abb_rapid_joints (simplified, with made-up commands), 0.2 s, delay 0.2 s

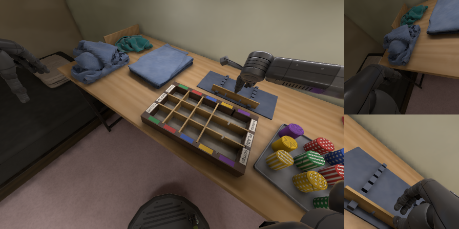R joints 121 65 -119 107 52 -78 94, 546 -420 71, 7 -7 -99, 69 -71 10, 8, tips 15 35 124, 23 58 125, 6 58 125, -10 40 66, -22 39 60. L joints 99 61 -56 113 74 -97 46, 497 284 237, 0 0 -100, -100 0 0, 96, tips 15 12 123, 21 -106 124, 4 -106 125, -13 -107 122, -28 -104 102. Torso joints 183. Base. Head -11 43. Camera 154 -16 467, 59 -14 -79, -19 -98 3
T_ROB_R: MoveAbsJ [121.3,64.9,-119.3,106.6,52.4,-77.9,93.8], v10, fine, tool0;
T_ROB_R: g_MoveTo 7.7;
T_ROB_R: Set_thumb [14.9,35.4,124.5];
T_ROB_R: Set_index [23.2,57.9,125.5];
T_ROB_R: Set_middle [6.3,58.3,125.2];
T_ROB_R: Set_ring [-9.7,40.0,65.7];
T_ROB_R: Set_little [-21.6,39.0,59.9];
T_ROB_L: MoveAbsJ [98.9,61.0,-56.0,112.9,74.2,-96.7,45.8], v10, fine, tool0;
T_ROB_L: g_MoveTo 96.0;
T_ROB_L: Set_thumb [15.1,12.0,123.1];
T_ROB_L: Set_index [21.1,-105.7,124.2];
T_ROB_L: Set_middle [4.0,-106.2,125.3];
T_ROB_L: Set_ring [-12.5,-106.9,121.5];
T_ROB_L: Set_little [-28.1,-104.4,102.2];
Set_torso [182.8];
Set_base [0.0,0.0,0.0];
Set_head [-11.3,43.1];

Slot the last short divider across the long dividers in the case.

T_ROB_R: MoveAbsJ [118.0,64.2,-119.9,106.1,49.9,-76.4,96.5], v80, fine, tool0;
T_ROB_R: g_MoveTo 8.1;
T_ROB_R: Set_thumb [14.7,35.1,124.5];
T_ROB_R: Set_index [23.2,57.8,125.5];
T_ROB_R: Set_middle [6.3,58.8,125.3];
T_ROB_R: Set_little [-21.4,39.0,60.0];
